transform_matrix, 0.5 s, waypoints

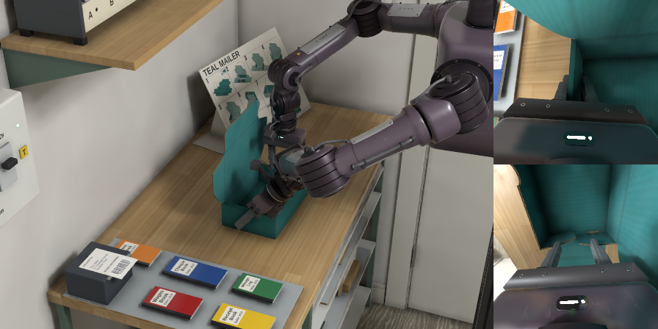R 520 -116 76, 0 1 -100, 99 -11 0, 57. L 567 111 29, 64 13 -76, -12 -96 -26, 25. Base. Camera 46 1624 1199, 27 -81 -53, -95 -31 -1
right matrix: 0.114 0.993 0.000 0.520 0.993 -0.114 0.007 -0.116 0.007 -0.001 -1.000 0.076; gripper: 0.057
left matrix: 0.762 -0.120 0.636 0.567 -0.260 -0.957 0.130 0.111 0.593 -0.265 -0.761 0.029; gripper: 0.025
base: 0.000 0.000 0.000

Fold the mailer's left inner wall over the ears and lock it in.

right matrix: 0.116 0.993 0.001 0.520 0.993 -0.116 -0.001 -0.117 -0.001 0.001 -1.000 0.066
left matrix: 0.724 -0.109 0.681 0.571 -0.264 -0.956 0.127 0.112 0.638 -0.272 -0.721 0.032; gripper: 0.014
base: 0.000 0.000 0.001
